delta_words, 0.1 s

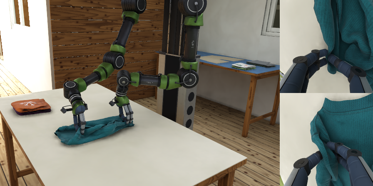R -263 566 1159, 21 88 -42, -51 47 72, 0, tips 0 -2 145, 12 9 148, -12 12 146. L -47 570 1311, 31 89 -35, -58 46 67, 0, tips 0 11 145, 12 -5 147, -12 -3 147. Base. Camera 609, 1 30 95, 100 -3 0

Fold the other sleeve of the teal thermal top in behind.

R left 3 down 3 away 2 tipnear 2 ccw 1 tipright 1t500511495i500489495m500494498 L right 1 down 4 away 1 tipnear 2 cw 1 tipright 2t500477488i500519489m500520489 B500500500
